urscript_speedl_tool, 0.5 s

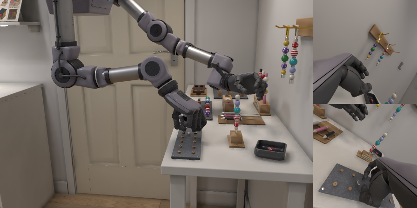R 92 314 847, 0 100 0, 91 0 -41, 6, tips 15 31 108, 22 61 110, 5 43 74, -11 40 66, -27 37 60. L 296 196 917, -17 19 -97, -93 29 22, 21, tips 15 -29 125, 22 -65 126, 5 -65 125, -12 -65 122, -32 -65 109. Base. Camera 338, -1 25 97, 100 2 0

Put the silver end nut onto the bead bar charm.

speedl(in_tool([0.015, -0.003, 0.024, 0.00, 0.00, 0.00]), a=5) # right
rq_move(239) # right
set_thumb([0.000, 0.000, 0.000]) # right
set_index([0.000, 0.000, 0.000]) # right
set_middle([0.000, 0.000, 0.000]) # right
set_ring([0.000, 0.000, 0.000]) # right
set_little([0.000, 0.000, 0.000]) # right
speedl(in_tool([0.000, 0.000, 0.000, 0.00, 0.00, 0.00]), a=5) # left
rq_move(201) # left
set_thumb([0.000, 0.000, 0.000]) # left
set_index([0.000, 0.000, 0.000]) # left
set_middle([0.000, 0.000, 0.000]) # left
set_ring([0.000, 0.000, 0.000]) # left
set_little([0.000, 0.000, 0.000]) # left
set_base([0.000, 0.000, 0.000])
